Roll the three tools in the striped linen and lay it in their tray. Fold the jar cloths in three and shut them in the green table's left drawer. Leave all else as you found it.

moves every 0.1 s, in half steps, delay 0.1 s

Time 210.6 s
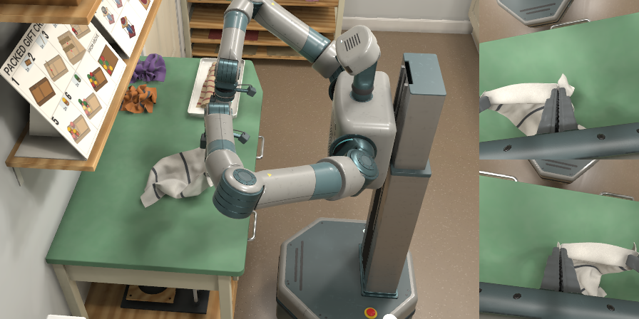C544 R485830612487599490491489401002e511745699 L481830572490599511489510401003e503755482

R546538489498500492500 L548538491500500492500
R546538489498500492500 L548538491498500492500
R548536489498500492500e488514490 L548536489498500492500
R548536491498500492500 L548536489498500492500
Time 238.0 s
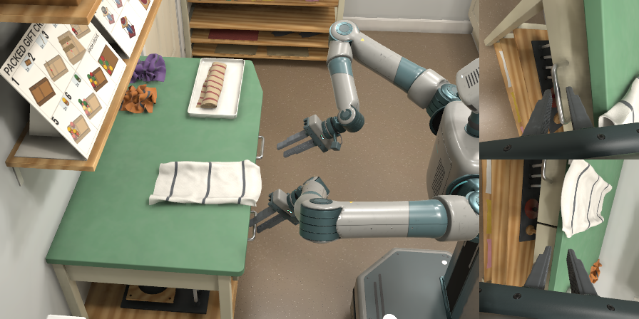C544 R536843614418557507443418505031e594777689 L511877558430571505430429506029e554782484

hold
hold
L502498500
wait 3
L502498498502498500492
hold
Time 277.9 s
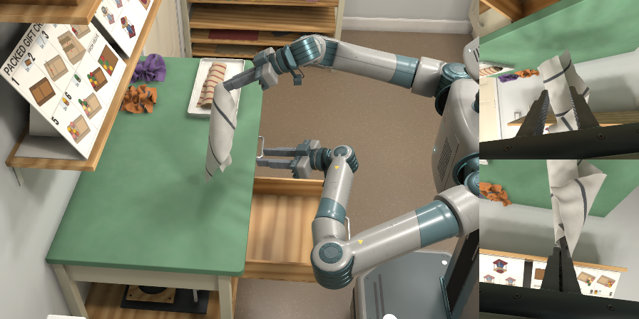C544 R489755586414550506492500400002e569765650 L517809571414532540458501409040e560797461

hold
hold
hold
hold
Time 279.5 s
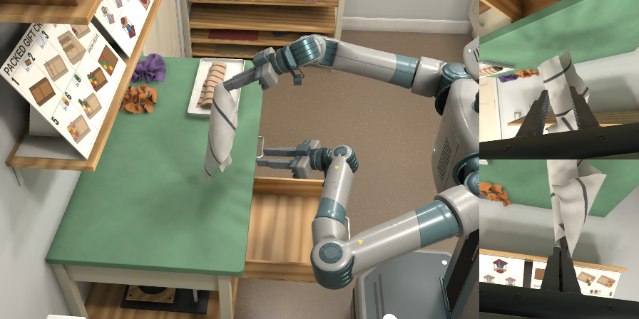C544 R489755586414550506492500400002e569765650 L517809571414532540458501409040e560797461

hold
hold
hold
hold
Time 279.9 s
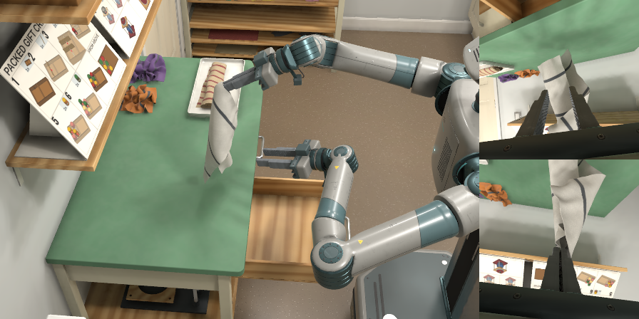C544 R489755586414550506492500400002e569765650 L517809571414532540458501409040e560797461

hold
hold
hold
hold
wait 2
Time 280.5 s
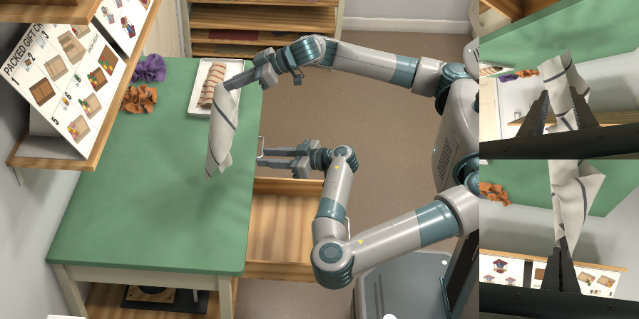C544 R489755586414550506492500400002e569765650 L517809571414532540458501409040e560797461

hold
hold
hold
hold
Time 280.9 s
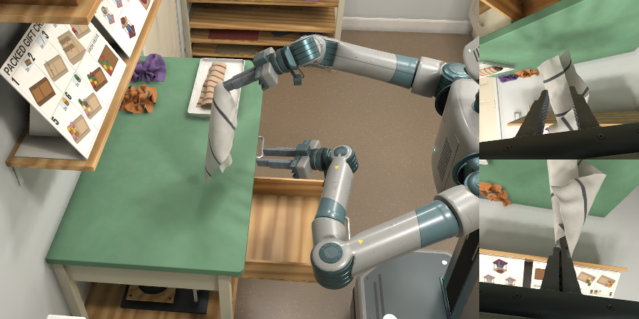C544 R489755586414550506492500400002e569765650 L517809571414532540458501409040e560797461

hold
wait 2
R502498504500504500500 L504496504
R505498510500510500500 L505492508498498500500
R505498514500516500500 L507488513498496498500
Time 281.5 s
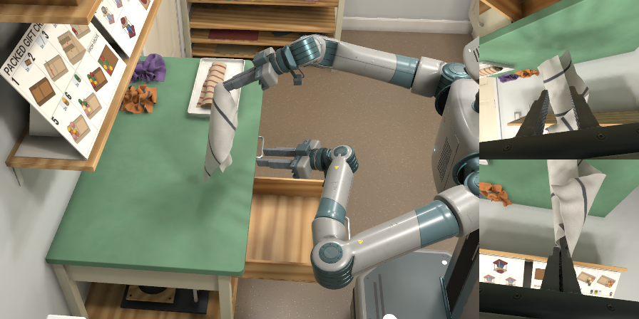C544 R489755586414551507492500400002e569765650 L517809571414532540458501409040e560797462

R508498519500520500500 L508484517
R508500525500526500500 L510482523500496496500
R510502527500532498500e494484476 L512480525500494496500e484484544
R513502529500536498500e496474474 L512478527500494496500e484482550
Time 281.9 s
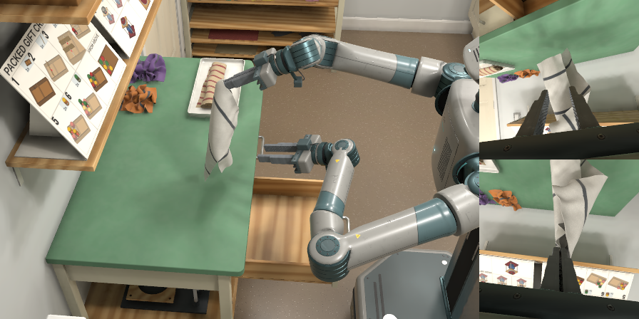C544 R489755589415551517480500402002e568764648 L518807574414533538460500408040e558795467

R513502529500536498500e500462480 L512478527498494496500e484478550
R515502529500536500500e503456484 L512476527498494498500
R515502529500534500500e505452486 L514478527498494496500
R513502529498534498500e507450485 L512478527500494496500
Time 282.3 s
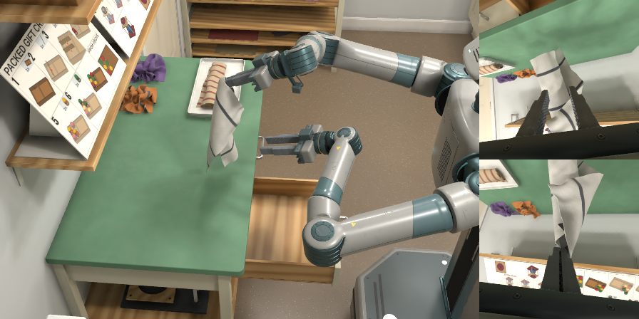C544 R491756594422551535459500409002e568757644 L520803579413536534463501407040e555791476

R513502529498534498500e511438483 L512478527500494496500
R513500529498536498500e514426479 L512478525500494498500
R514500527500536498500e518424474 L512480525498494498500
R516500527500534498500e518428470 L512480525498494496500
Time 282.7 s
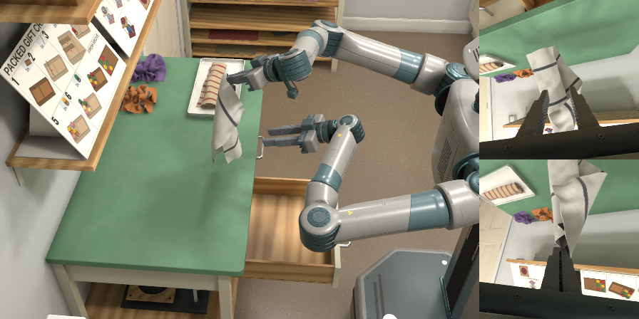C544 R493757600431552551440499420002e570746641 L522800583413538531467501406040e554788484

R516502527498534498500e517436468 L512478525498494496500
R516500527498534500500e515444463 L512478525500494496500
R516500525498534500500e512452457 L512480527500494496500
R516500525500534498500e512458453 L512480525
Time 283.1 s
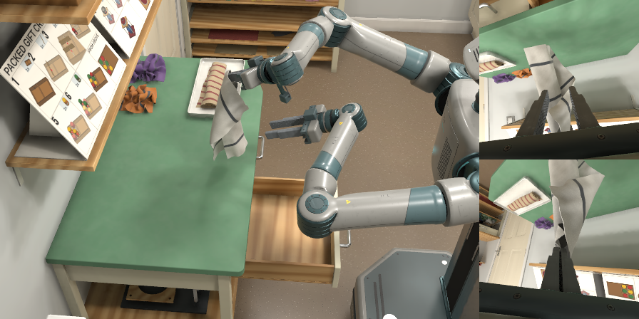C544 R495758605444553564424499435002e573733635 L524796588412540527471501404040e553785493

R516500525498536498500e510464451 L512478525498494498500
R516502525498536498500e508470449 L512478525498494498500
R516502523498534500500e508474449 L512478527500494496500
R518502525500534500500e506480449 L512478527500494496500
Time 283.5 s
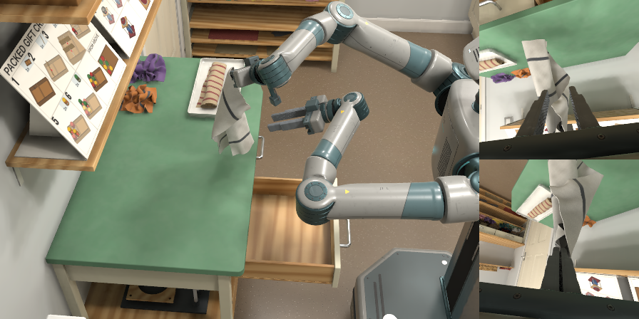C544 R497758609460554574412500453002e575726627 L526793593412542524474500403040e552782502

R518500523500534500500e505486445 L512478525500494496500e501468536
R518500523500534500500e503490444 L512478525498494496500e503448532
R518500523500534500500e501496442 L514478527e503438530
R518500523500534500500e499502442 L514478527498494496500e507434530
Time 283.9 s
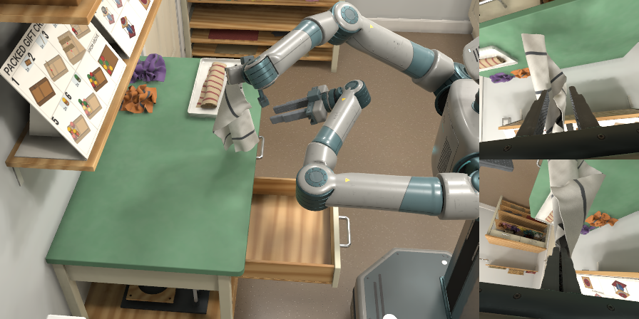C544 R500759614477554581404500473002e577722618 L528789598413544520478501403040e553776509

R518500523498534498500e499508440 L514478527500494496500e509436529
R516500521498530500500e497512444 L512480523500494496500e508444527
R513500517500526500500e496516450 L510482521500496496500e510458521
R513500511500520500500e495518460 L507486513e505474516
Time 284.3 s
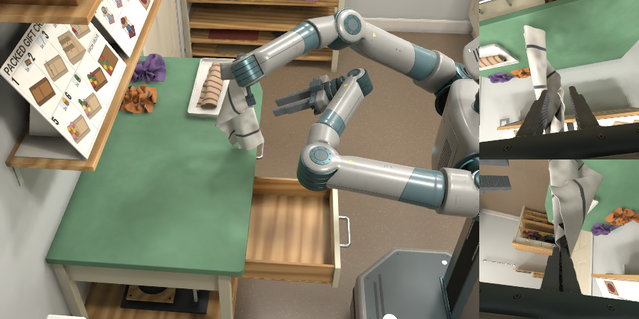C544 R503760618496555584400501494002e577721609 L530786603413546517481500402040e554764515

R511500507500514500500e493518468 L505492508
R506500503500508500500e496516480 L504494504500500500500
R504498502
hold
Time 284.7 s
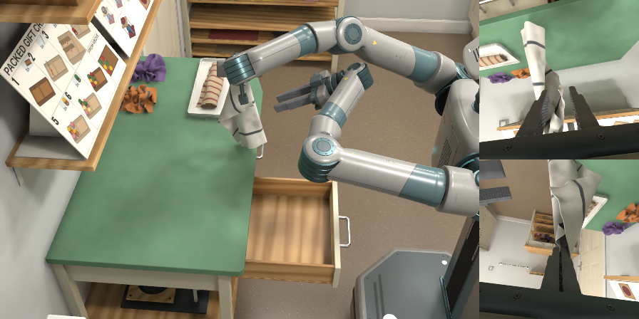C544 R504760620504555584400501504002e577723604 L530784605413548515482500402040e555760518

hold
hold
hold
hold
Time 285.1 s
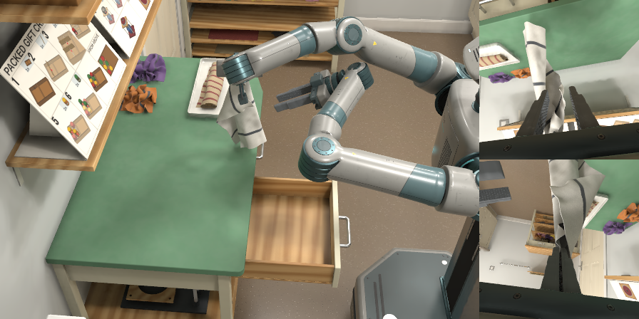C544 R504760620504555584400501504002e577723603 L530784605413547515482500402040e555760518

hold
hold
hold
hold
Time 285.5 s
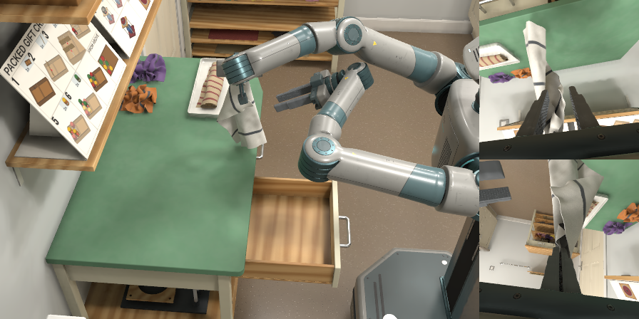C544 R504760620504555584400501504002e577723603 L530784605413547516482500402040e555760518

hold
hold
hold
hold
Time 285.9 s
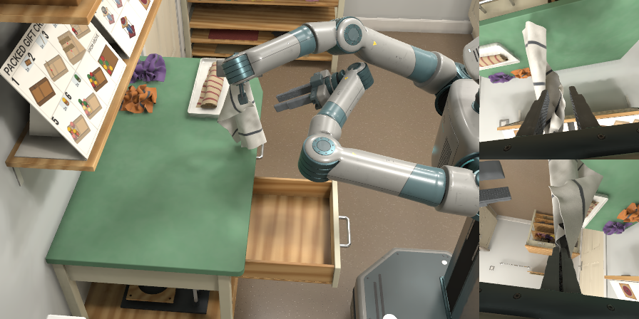C544 R504760620504555584400501504002e577723603 L530784605413547515482500402040e555760518

R506500499
hold
hold
hold
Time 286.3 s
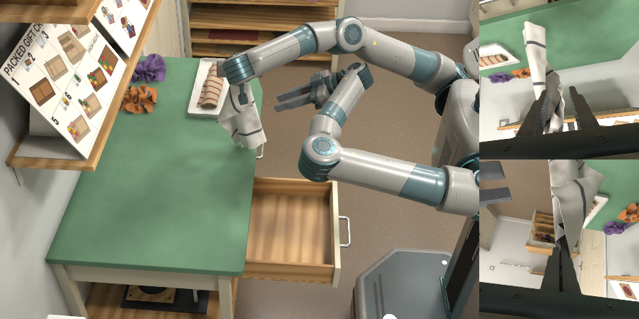C544 R504760620504555584400501504002e577723604 L530784605413547515482500402040e555760518

hold
hold
hold
hold
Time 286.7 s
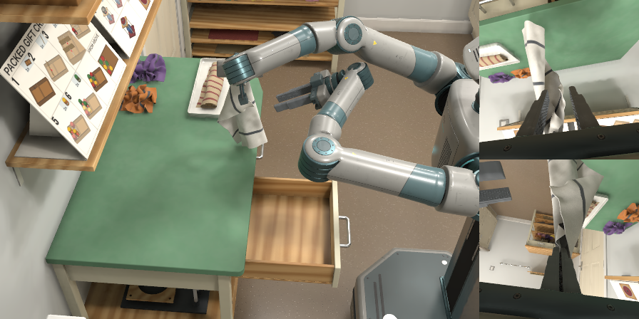C544 R504760620504555584400501504002e577723604 L530784605413547515482500402040e555760518

hold
hold
hold
hold
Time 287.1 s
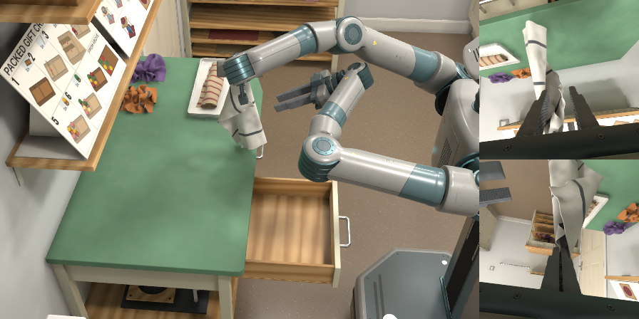C544 R504760620504555584400501504002e577723604 L530784605413547515482500402040e555760518

L496500500500498500488e500496496
L488502501500498502500e502486496
L476502504500498504500e503472494
L468504505500496504500e505462494
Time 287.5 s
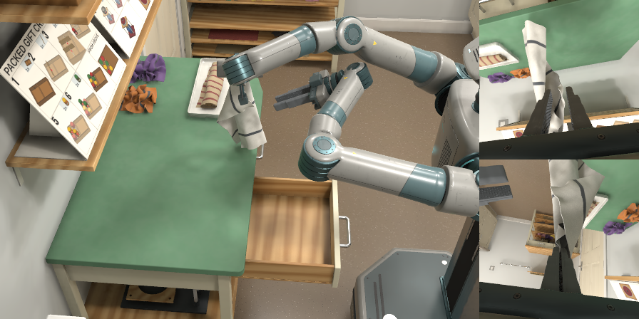C544 R504760620504555584400501504002e577723604 L529784605413547515483500401028e555759518

L458504506501496506500e506464496
L450508506501496506500e504480500
L446508507501496506500
L444510507501496506500
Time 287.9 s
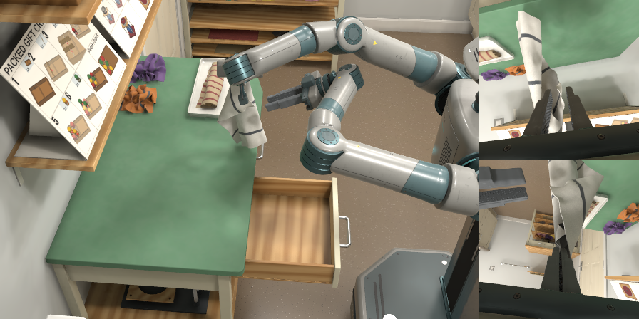C544 R504760620504555584400501504002e577722604 L522786606411544513486500401028e556753517

L446514507
L448516506502498504500
L454516506
L462514505
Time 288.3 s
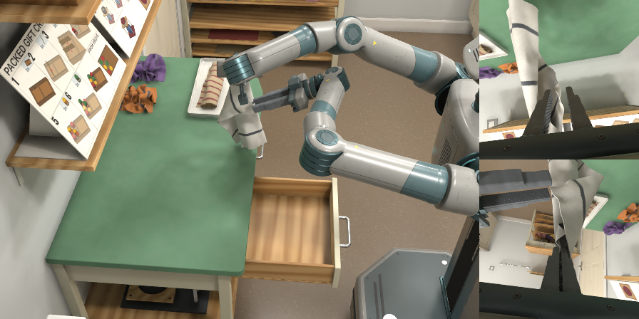C544 R504760620504555584400501504002e577723604 L511788607410542511488500401028e556755518

L472510504
L480508502e500502500
Le500500498
hold
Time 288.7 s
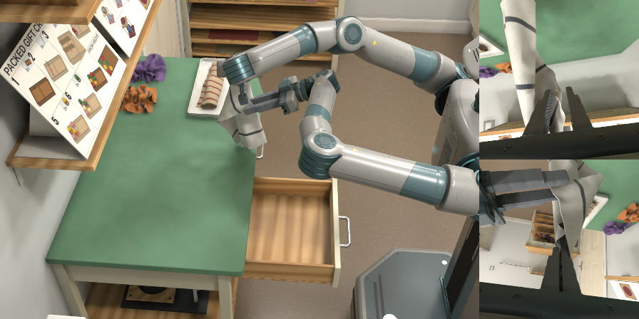C544 R504760620504555584400501504002e577723604 L505791608410541511488500401028e556758518

L502498500
L502498500
hold
L502498500500500500472
hold
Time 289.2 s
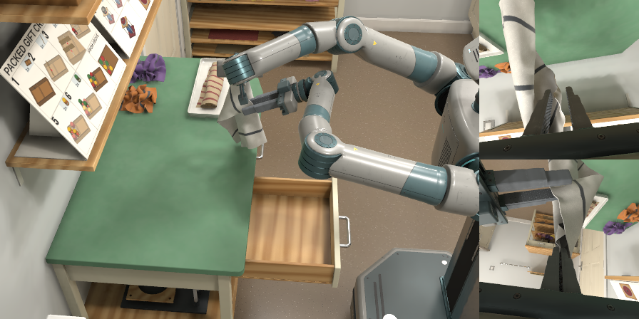C544 R504760620504555584400501504002e577723604 L505791608410541511488500401027e556757517

hold
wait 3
R504496500500496498500 L504496496498502500500
R506496497501492494500 L503496494496506500500
R508494497501486490500 L505494488492508501500
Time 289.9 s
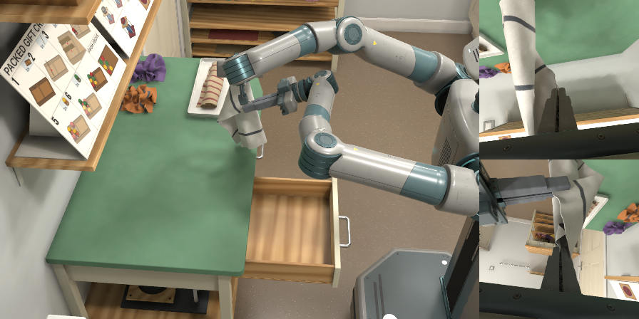C544 R504760620504555584400501504002e577722604 L505791608410541511488500401002e556757517

R508494495501482488500 L507494485490512501500
R510494495501476484500 L506492479488514501500
R509494493500470480500 L508492477488516501500
R509492493500468478500 L508492475486518501500
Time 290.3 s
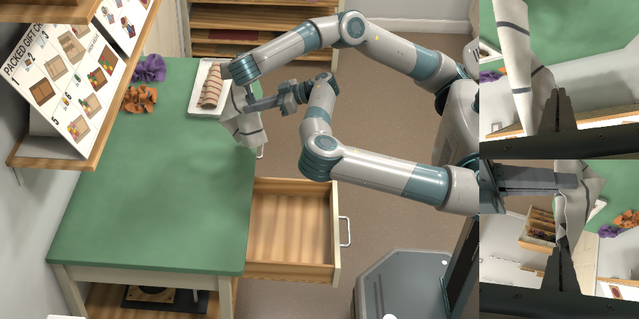C544 R505760619499554584401509493002e579719607 L505790606410541515481494402002e555756513

R509492493500466478500e518470523 L510494475486518501500
R509494493500466478500 L508494477484518503500
R509494493500466478500 L508492477486518503500
R509494493500468478500 L508492477486520501500
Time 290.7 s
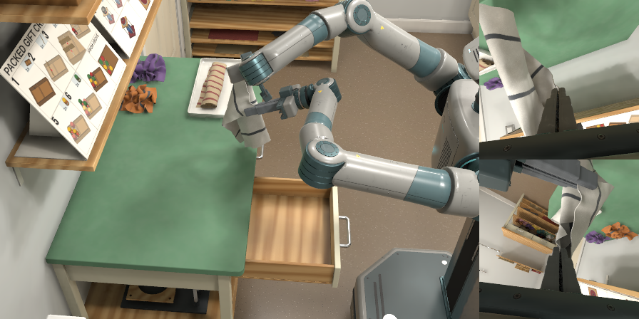C544 R506759618488554583407522472002e583712612 L506790602412542521471485405002e555753504

R507494493500468478500 L508492477486520501500
R509494491500466478500 L508492477484518501500
R509494491500466478500 L510494477484518501500e506478455
R509494491500466478500 L510492477484518501500
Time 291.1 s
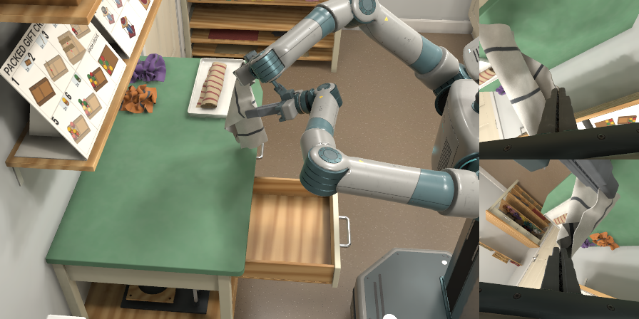C544 R507758617479556580418535454002e587707617 L507788597414543528460477411002e555750496

R509494493500466478500e516482525 L510492477486518501500
R509494491500466478500 L508492475486518501500
R509494491500466478500 L510492475486520501500
R509494491500466480500 L510492475484520501500
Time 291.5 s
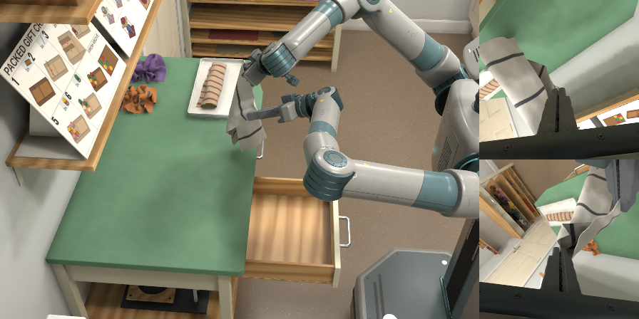C544 R508757615470560574436545438002e591703622 L509787593417545533451468419002e557746488

R511496491502466480500 L510494475484518501500
R513498489502466480500 L512492473484516501500
R515498487504466482500 L511492469484514501500
R515498483507464483500 L515490467484512501500
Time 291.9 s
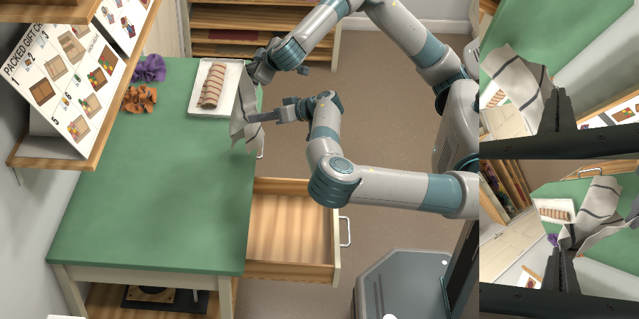C544 R510757613463563568457553427002e593701629 L510786588421547538442460429002e559743479

R514498481509464485500 L515490465482510502500
R514500481509462487500e514490523 L515488465482508500500e518470470
R516502481507462487500 L515488465482508500500e520466472
R516502481507462487500 L515488465482506500500
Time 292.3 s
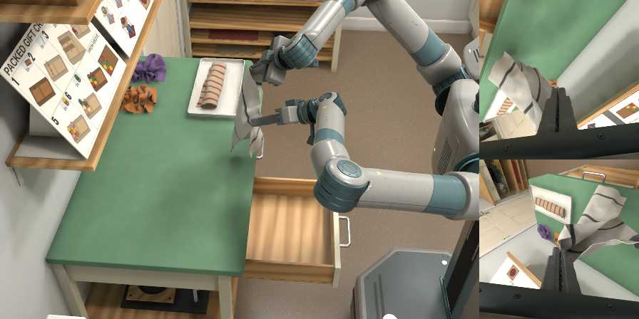C544 R512757610454564561480560422002e596699634 L512785582423551538438453437002e561739473

R516500481509464487500 L515490463482506502500
R516500479509464487500 L513490465484506501500
R516502479509462487500 L513488465484508499500
R516502479509462487500 L513488465484506499500
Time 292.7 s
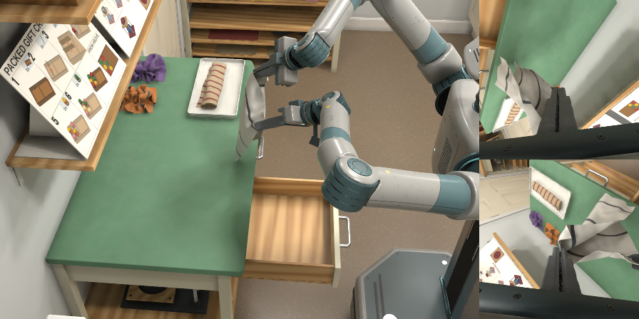C544 R515757606446565553503565424002e600697639 L515783576424554536436446446002e565733468

R516502481509462489500 L515488465482506500500
R516500481509462489500e513500529 L515488465482506502500
R516502481507462487500e513500529 L513488465482508502500
R518502478507462487500e511502529 L513490465484508501500
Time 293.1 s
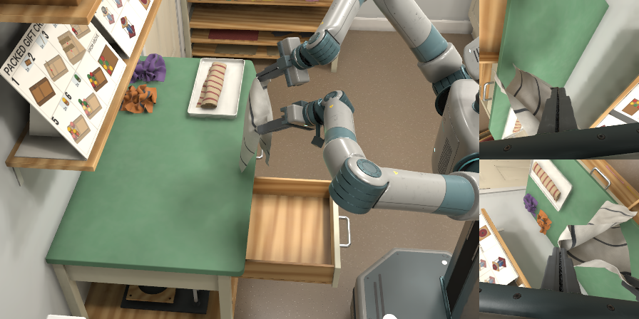C544 R517758603439566543526568431002e602697645 L517781569426558533434441454002e568729463

R518502478509462487500 L515490465484506499500
R518502480509464487500 L515488465484506499500
R518504478509464487500 L515488465482506500500
R520504478509462489500 L515488465482506502500
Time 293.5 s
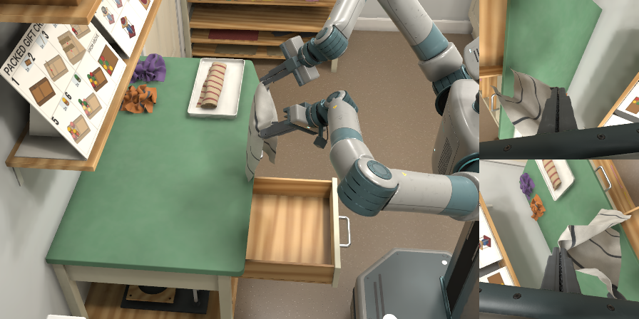C544 R520759599435569532546569444002e605697650 L519780563427561530432437463002e572726459

R520504476509462489500 L515486463482506502500e523478482
R522504476509462487500 L516484456480508498500e528476476
R525506468507464487500 L518480450478508496500e532474471
R529508459507464485500 L521472438473508490500e537472467
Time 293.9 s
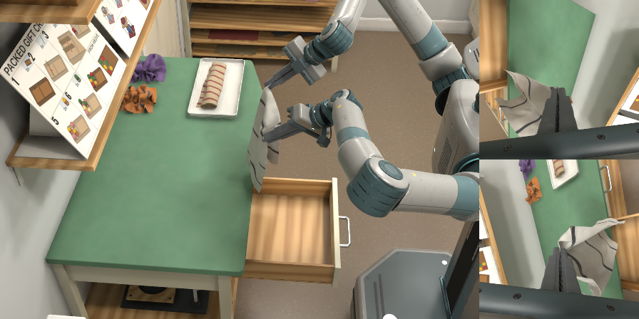C544 R523760594435573520563567460002e606699655 L521778556428564526431433474002e576722454

R532510449507466485500 L524466428469508487500e541468468
R533514445509470485500 L525458420466508483500e544466470
R533516443507474487500 L525458420466508483500e540470475
R530514449505478488500 L524460428468508483500e533474481
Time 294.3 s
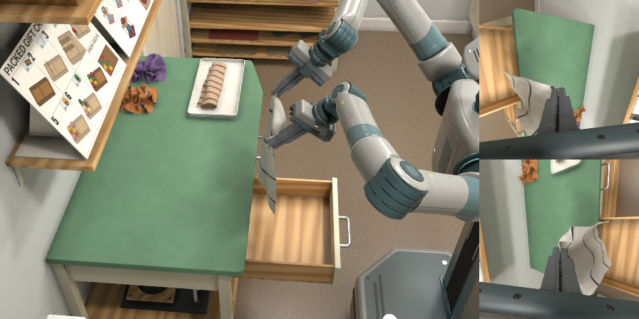C544 R528762586438578510575563478002e605700656 L525772543434573518425435490002e584716448

R525512458505480490500 L521468440473506484500e525480488
R519508468503484492500 L516474454479504488500
R514506479501488494500 L511480467485504491500
R509502487 L508486481
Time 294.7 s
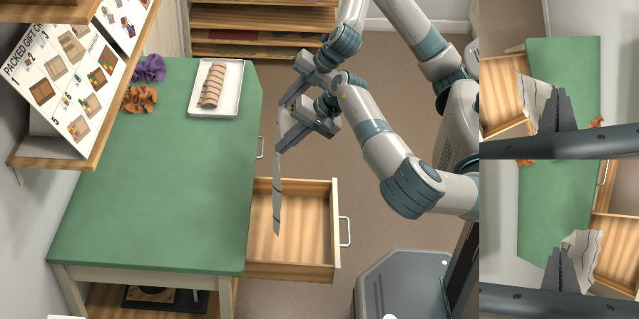C544 R533764578442582506581558491002e602700652 L529766531442581507419442504002e590712445

L505492492496500498500
hold
L502498502
R504498502502500500500
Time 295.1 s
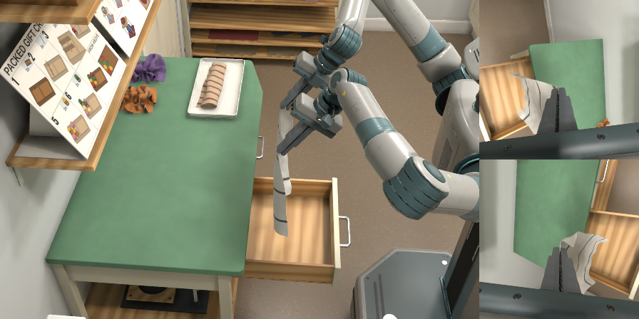C544 R533765576444583504582556493002e602701652 L529765529444583505418444507002e591711444

hold
hold
hold
R502498502
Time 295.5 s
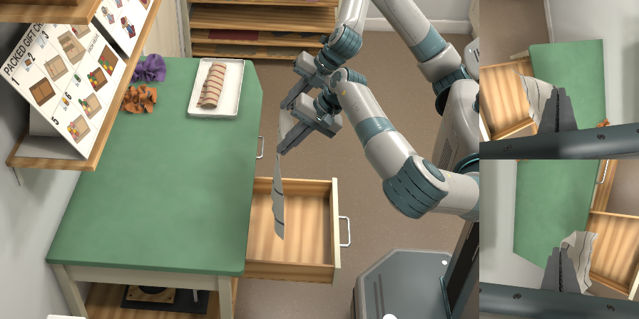C544 R534765576444583505582556493002e602700652 L529765529444583505418444507002e591711445

hold
hold
hold
hold
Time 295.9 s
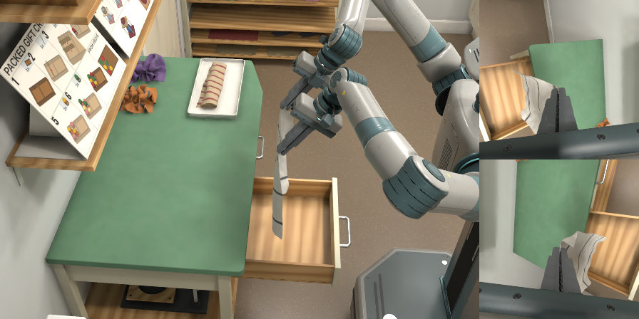C544 R533765576444583505582556493002e602700652 L529765529444583505418444507002e591711445

R502498502
hold
hold
R502498502500500500509
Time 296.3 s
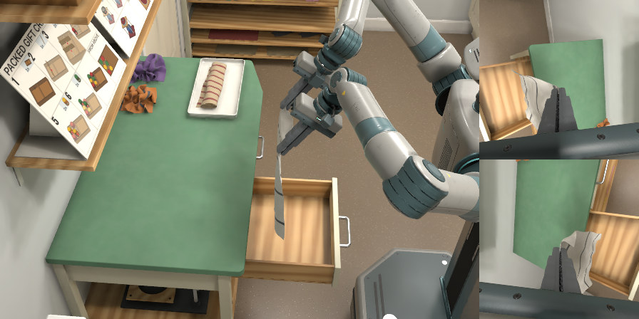C544 R533765576444583505582556493002e602700652 L529765529444583505418444507002e591711445

hold
hold
hold
R502498504
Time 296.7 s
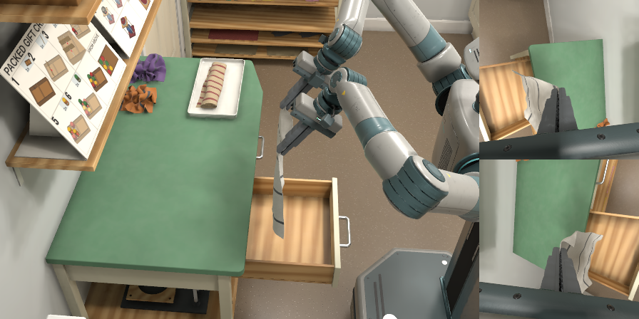C544 R533765576444583505582556493002e602700652 L529765529444583505418444507002e591711445

R503498508
R503500514
R504500518
R504500520
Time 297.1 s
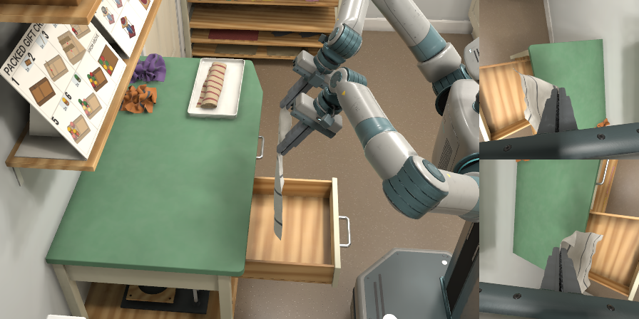C544 R533765577444583505582556493002e602701653 L529765529444583505418444507002e591711444

R504498518
R504498518
R504498520
R504500522e507502515
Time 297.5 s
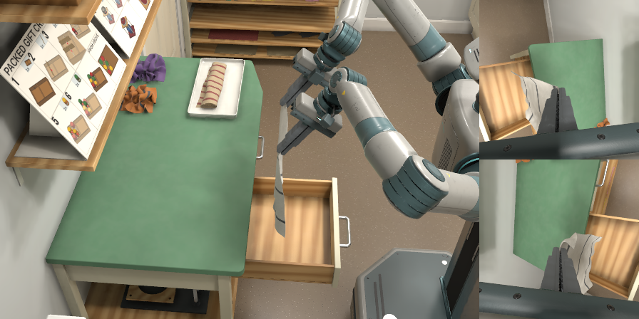C544 R534765580444583504582556493002e603701656 L529765529444583505418444507002e591711445

R504500524
R504500522
R504498518
hold
